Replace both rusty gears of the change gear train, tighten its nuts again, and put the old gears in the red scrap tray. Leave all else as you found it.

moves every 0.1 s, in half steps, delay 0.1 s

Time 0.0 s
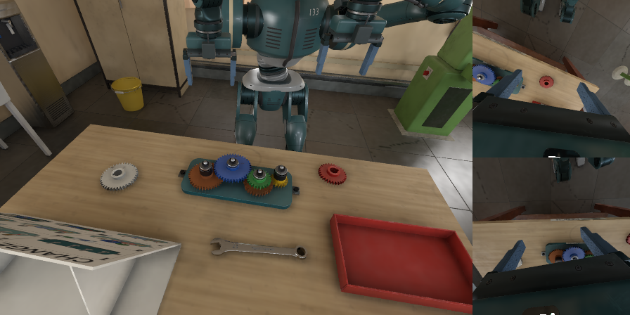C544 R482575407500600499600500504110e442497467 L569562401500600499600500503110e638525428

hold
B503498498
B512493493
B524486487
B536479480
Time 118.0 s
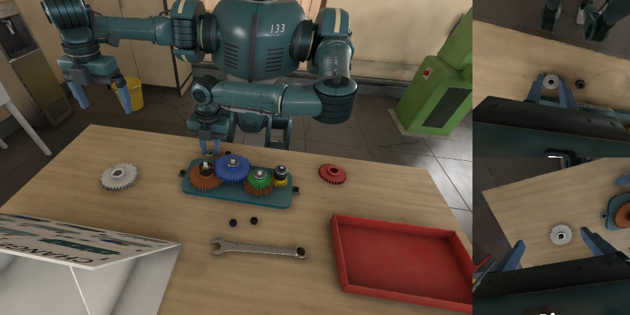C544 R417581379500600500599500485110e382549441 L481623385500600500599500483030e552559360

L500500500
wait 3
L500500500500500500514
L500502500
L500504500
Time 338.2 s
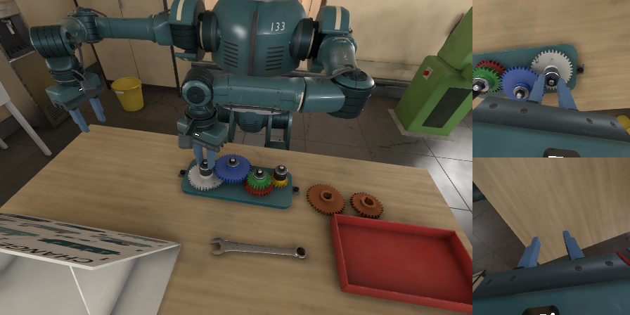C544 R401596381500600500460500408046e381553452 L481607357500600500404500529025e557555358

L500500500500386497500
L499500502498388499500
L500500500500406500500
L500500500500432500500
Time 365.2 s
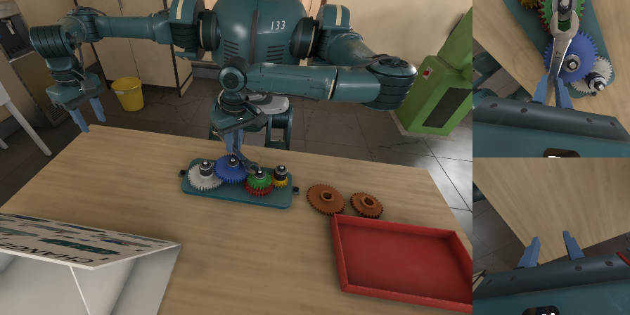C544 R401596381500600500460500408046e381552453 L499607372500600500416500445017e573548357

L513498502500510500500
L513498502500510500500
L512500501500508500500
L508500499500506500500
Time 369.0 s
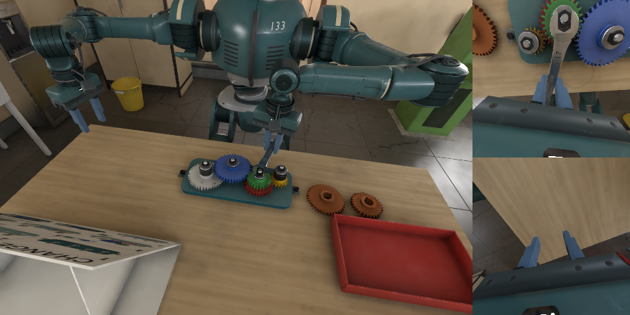C544 R401596381500600500460500408046e381552452 L526607373500600500411500545017e601549363

L503488519
L501470513500496500500
L494456505500490500500
L472454505500480500500
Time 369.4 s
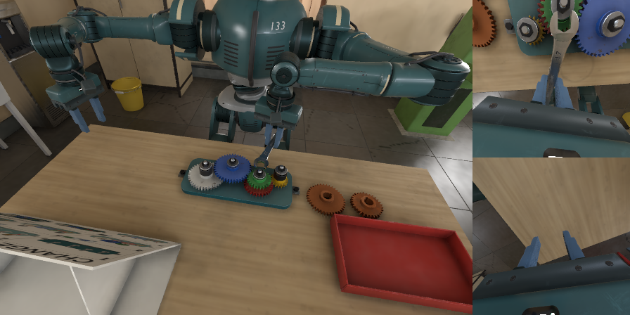C544 R401596381500600500460500408046e381552453 L527604377500600500410500544017e601548363

L447462507500468500500
L415478509500450500500
L392492515500434500500
L380500518500426500500
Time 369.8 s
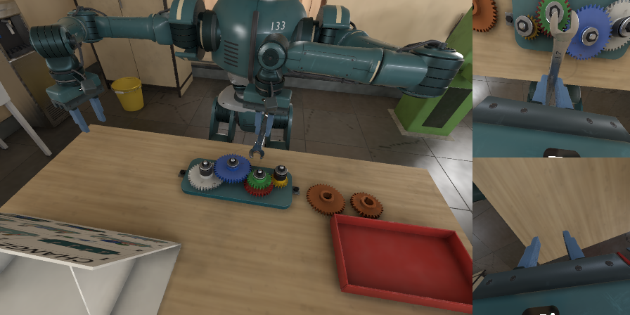C544 R401596381500600500460500408046e381552452 L516596378500600500403500522017e590542360

L381500517500424500500e377482497
L392500515499432502500e391484506
L408506514499444502500e409490512
L434528510499458502500
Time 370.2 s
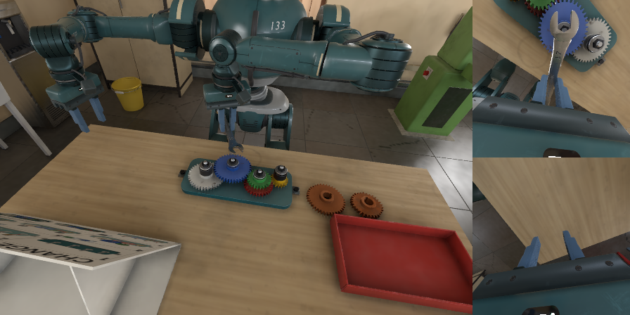C544 R401596381500600500460500408046e381552452 L490596382500600500406500465017e559539359

L458546505499470502500
L482548502500484500500
L496538499500494500500
L506522495
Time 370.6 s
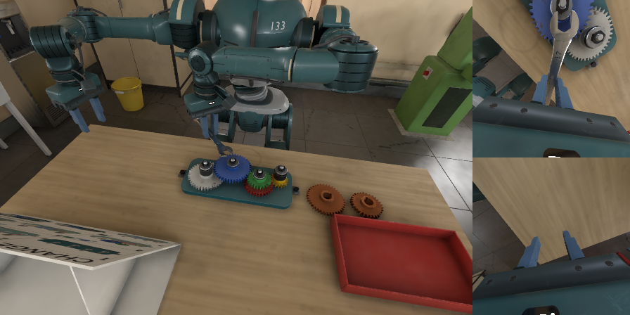C544 R401596381500600500460500408046e381552453 L482604384500600500414500449017e553542360

L510508492
L512500494500504500500
L514498498500508500500
L514498500500512500500
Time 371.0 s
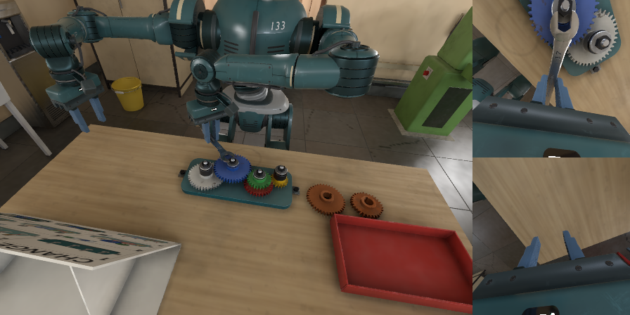C544 R401596381500600500460500408046e381552453 L484607382500600500414500450017e556543359

L514498500500512500500
L511498498500510500500
L508500499500508500500
hold
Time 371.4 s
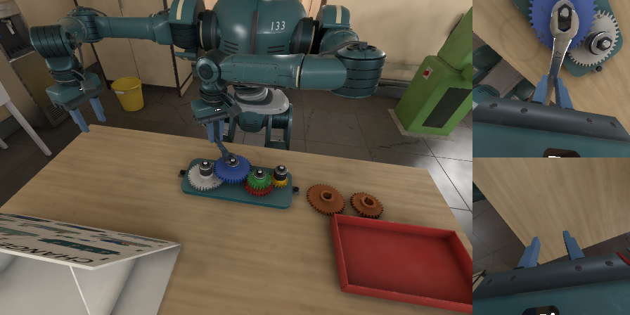C544 R401596381500600500460500408046e381552453 L486607382500600500410500456017e558543359

hold
hold
L505498496500504500500
L511498495500506500500
L513498495500508500500
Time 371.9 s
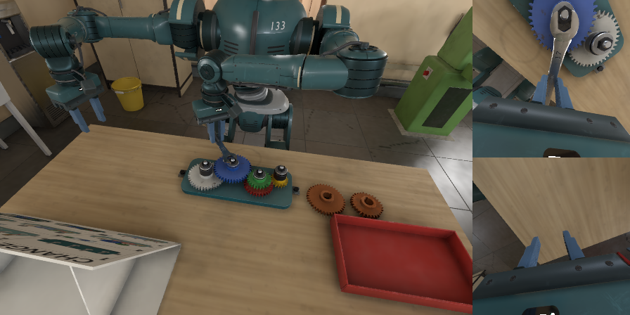C544 R401596381500600500460500408046e381552453 L487607382500600500409500458017e558543359

L511500498500510500500
L513500502500516500500
L519500504498524499500
L527500504501532498500
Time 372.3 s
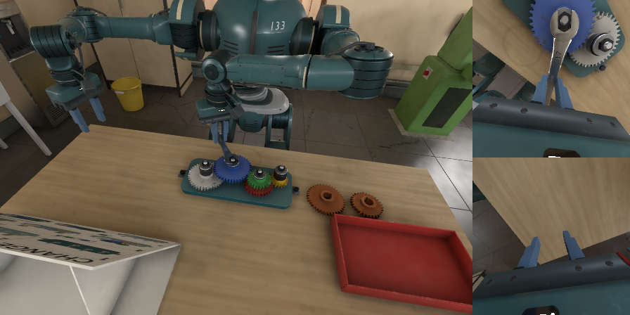C544 R401596381500600500460500408046e381552453 L490607382499600500406499467017e562543358

L531500505501538498500
L534500504498540499500
L533500501498540499500
L534500500498540499500
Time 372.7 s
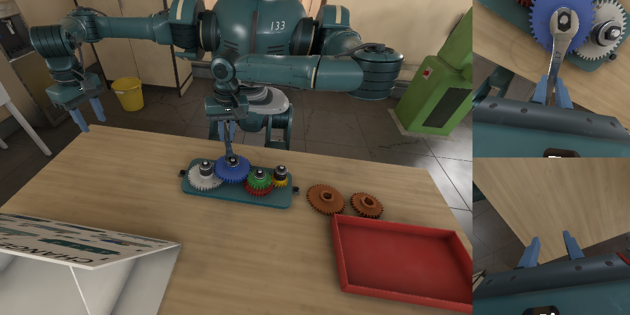C544 R401596381500600500460500408046e381552453 L495607384499600500401499488017e566544358

L535500495500542497500
L536500494500542497500
L536500491498542499500
L535500488498542499500
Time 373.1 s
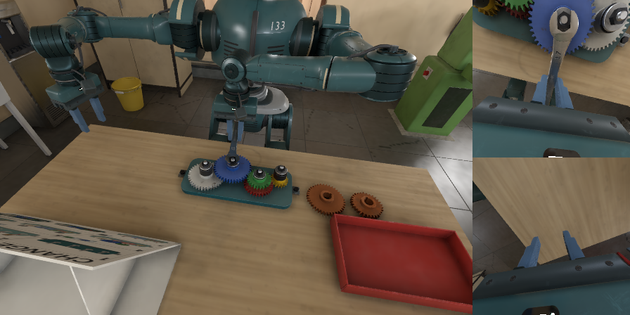C544 R401596381500600500460500408046e381552453 L501607384500600500401499515017e572544357

L534500487498542499500
L533500484498542499500
L533500481498542499500
L530500482498538499500
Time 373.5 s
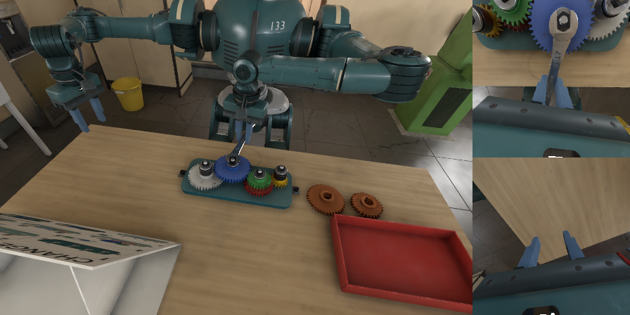C544 R401596381500600500460500408046e381552453 L507607382499600500409499540017e579545358

L524500483498530499500
L516500487500520497500
hold
hold
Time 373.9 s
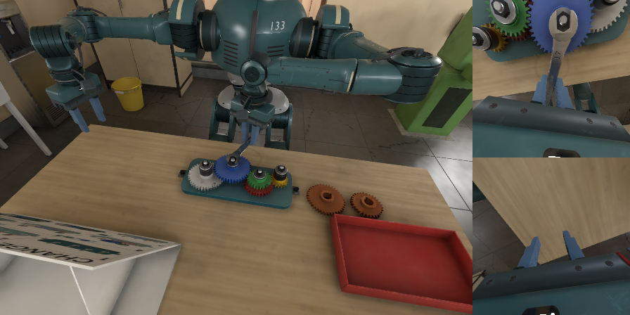C544 R401596381500600500460500408046e381552453 L511607381499600501417499556017e583545358

L499500494498498499500
L493500500498488499500
L490500503498486499500
L494500508498490499500
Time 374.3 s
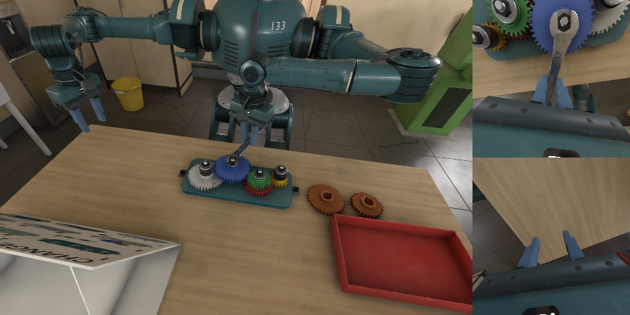C544 R401596381500600500460500408046e381552452 L510607381500600500414500552017e582545358

L501500516
L505498521500498500500
L504494522
L503488519
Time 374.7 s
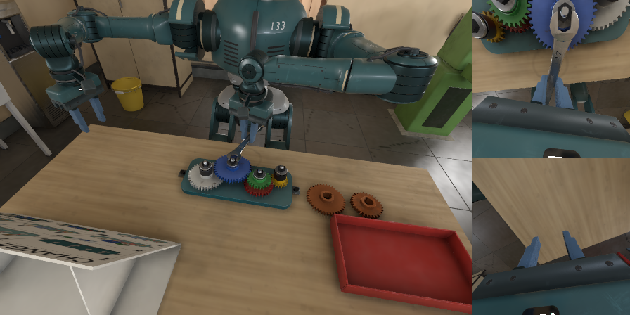C544 R401596381500600500460500408046e381552452 L510607384500600500413500549017e581545358

L501472513500496500500
L495454504500492500500
L471452497500480500500
L444462493500466500500
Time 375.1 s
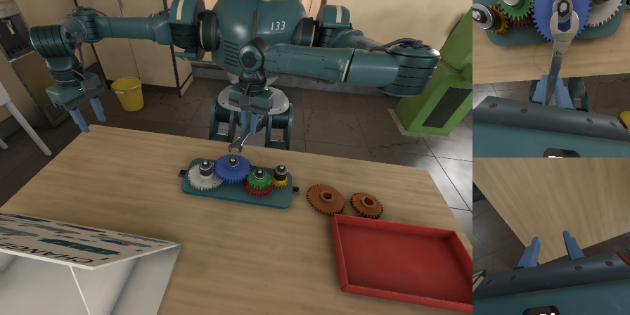C544 R401596381500600500460500408046e381552452 L508599386500600500409500542017e578540358

L412480490500448500500
L390492486500432500500e399482508
L379500484500424500500e392486515
L376500482499422502500
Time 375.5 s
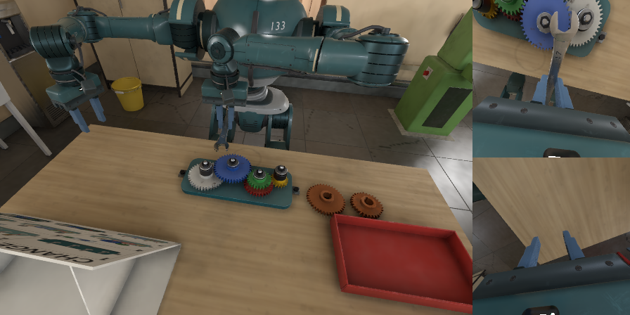C544 R401596381500600500460500408046e381552452 L487596383501600501400501498017e558537360

L387502484499430502500
L406506488499442502500
L431526491499456502500
L456546493499468502500
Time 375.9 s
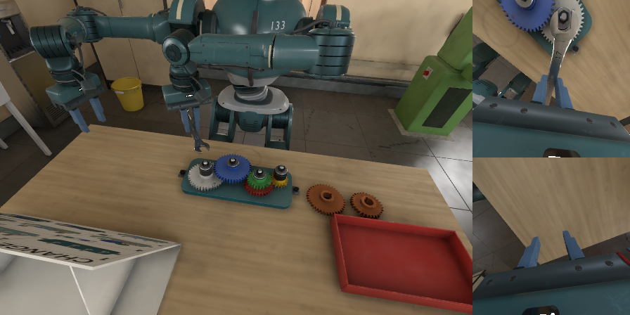C544 R401596381500600500460500408046e381552453 L468597381501600501409501458017e543537364

L479550495499482502500
L495540497
L506522495
L510508492
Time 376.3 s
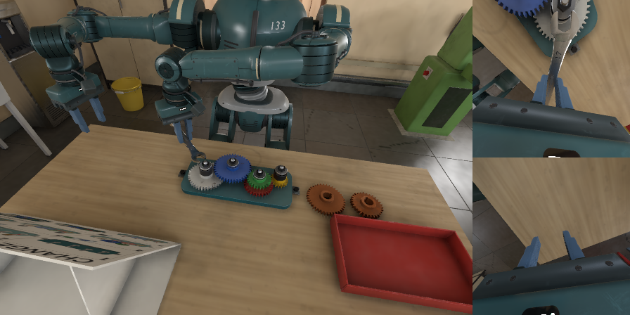C544 R401596381500600500460500408046e381552453 L464606380500600500414500448017e537541366

L512500494500504500500
L514500498500508500500
L514498500500510500500
L514498500501510498500
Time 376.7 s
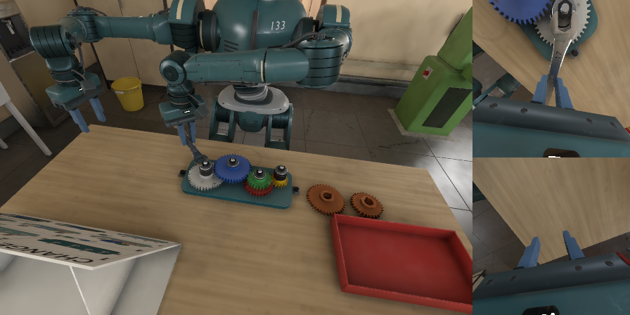C544 R401596381500600500460500408046e381552453 L467607379499600500412499452017e540542364

L512498501501508498500
L507500500500508500500
L504500501
hold
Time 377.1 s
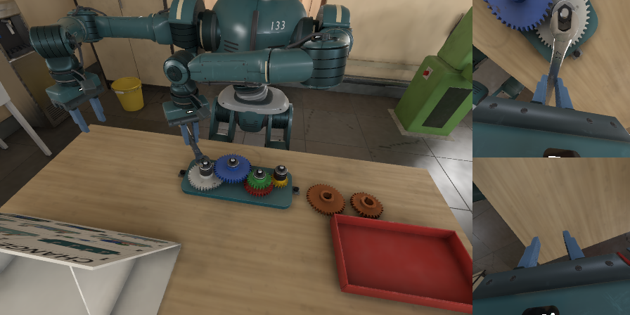C544 R401596381500600500460500408046e381552453 L469607379500600500409500458017e542542364

hold
L506498495500502500500
L512498494500506500500
L513500495500508500500
L510500500498510499500
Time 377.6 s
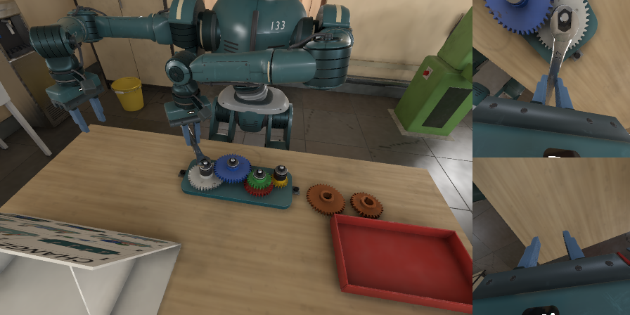C544 R401596381500600500460500408046e381552453 L470607378500600500408500460017e544542363

L513500502498516499500
L519498504501524498500
L525498506501532498500
L531500505500536497500
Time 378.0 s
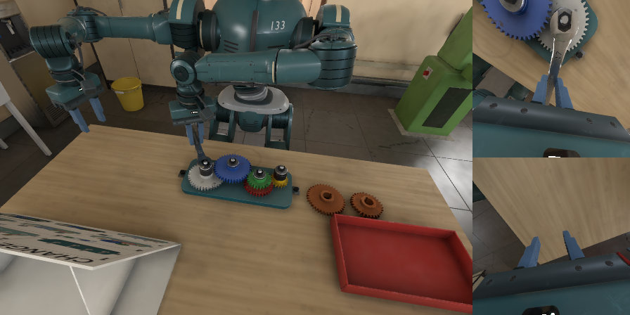C544 R401596381500600500460500408046e381552453 L473607380499600500404499472017e547541362

L534500504498540499500
L533500501501540498500
L534498500501540498500
L534500497500540497500
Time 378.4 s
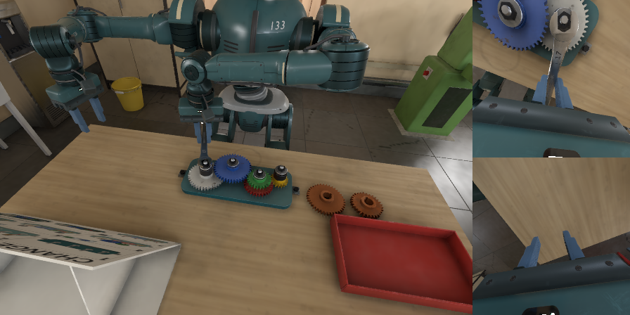C544 R401596381500600500460500408046e381552453 L478607381499600500400499495017e551542360

L536500494498542499500
L536500491498542499500
L535500488498542499500
L534500487500542497500
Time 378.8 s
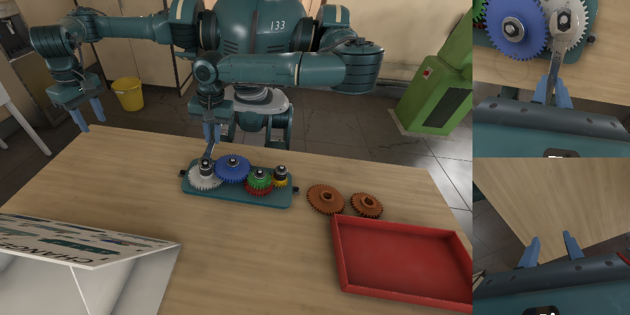C544 R401596381500600500460500408046e381552453 L485607380499600500402499522017e557542359

L535500485500542497500
L534500482498542499500
L530500482498538499500
L524500483498532499500
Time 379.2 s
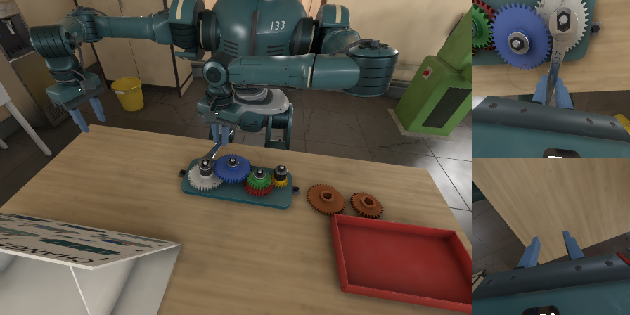C544 R401596381500600500460500408046e381552453 L491607378499600501413499549017e565543358

hold
hold
L506500492500508497500
hold
hold
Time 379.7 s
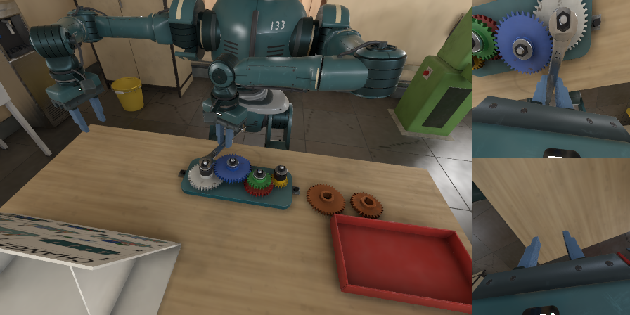C544 R401596381500600500460500408046e381552453 L493607377499600501417499556017e566543358

L501500496498498499500
L493500500498490499500
L492500504498486499500
L494498508498488499500
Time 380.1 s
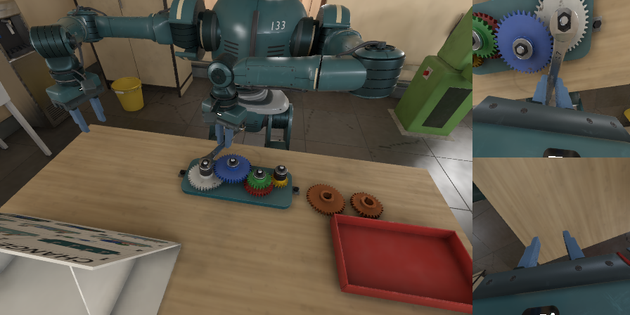C544 R401596381500600500460500408046e381552452 L492607377500600500415500552017e565543358

L500498514
L503498519
L504496522
L505490521
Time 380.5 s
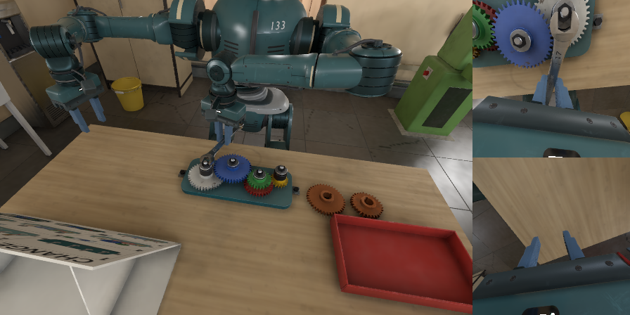C544 R401596381500600500460500408046e381552453 L492607381500600500413500549017e564542358

L504472512500502500500
L503456500500504500500
L506456475500510500500
L514466449503518500500
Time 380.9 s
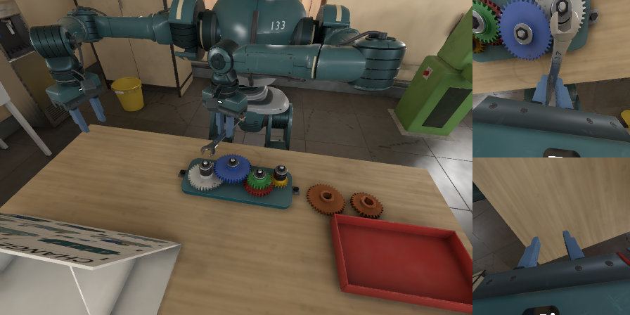C544 R401596381500600500460500408046e381552453 L493599381500600499415500552017e565538358

L523486421503526500500
L527502399500534500500
L531510385497542500500
L533512379499546502500
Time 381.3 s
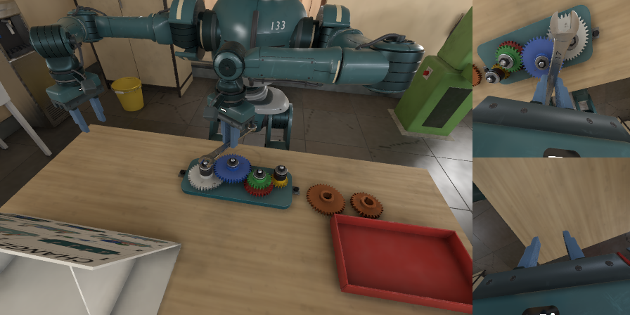C544 R401596381500600500460500408046e381552453 L498598364500600500427500568017e572540358

L535512380500550500500
L534512378500552500500
L532510381497552500500
L532510381497552500500
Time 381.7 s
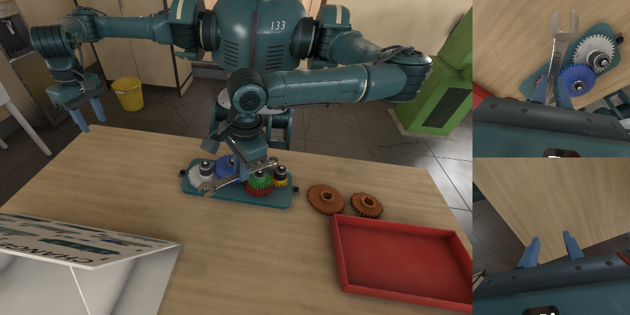C544 R401596381500600500460500408046e381552453 L506601336500600501460499592017e578545357

L531512385498548499500
L530512391500544500500
L525516408499536502500
L520528426497530500500
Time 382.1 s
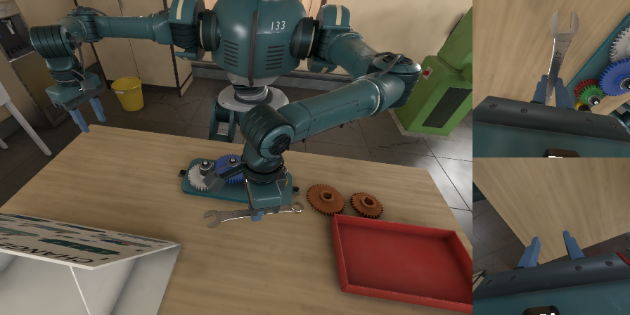C544 R401596381500600500460500408046e381552453 L512604313500600501490499600017e573548357

L509548455497526500500
L501566481498524499500
L499570494500518500500
L498560499499510502500
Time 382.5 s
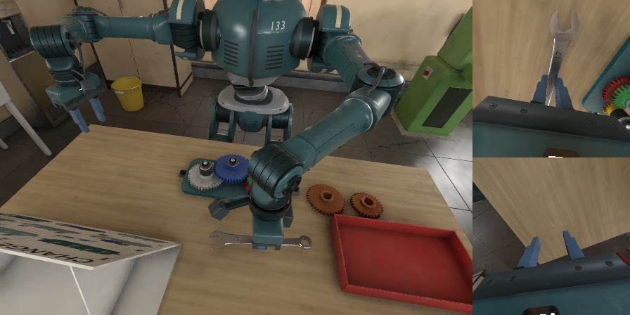C544 R401596381500600500460500408046e381552453 L514616307500600501507499600017e569555357

L499544502
L499528502
L500514500
hold
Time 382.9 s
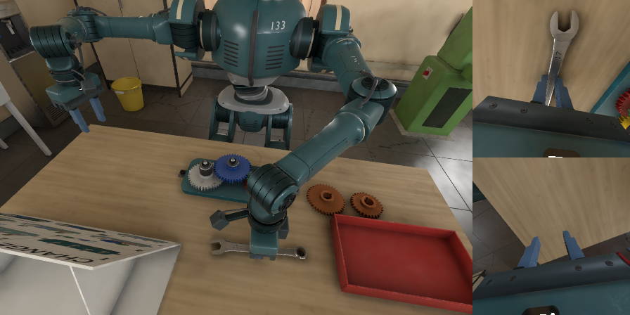C544 R401596381500600500460500408046e381552453 L513623307500600500508500600017e569558357

hold
L500502500500500500519
hold
hold
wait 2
